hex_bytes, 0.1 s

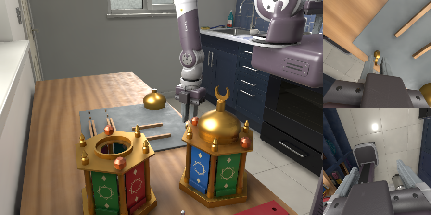R 602 136 1120, 0 100 0, 93 0 38, 94. L 97 401 841, -1 100 0, -80 -1 60, 20. Base. Camera 464, 0 39 92, 100 0 0

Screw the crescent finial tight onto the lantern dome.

80080080080080080000080A805846800800800C88800800800
